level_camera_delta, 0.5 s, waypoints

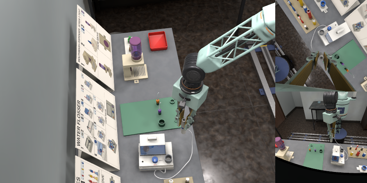R 116 1367 822, -9 99 -10, -80 -1 60, 22. Camera 1546, -5 81 59, 100 6 0

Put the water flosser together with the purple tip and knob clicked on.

R479481409494430500478
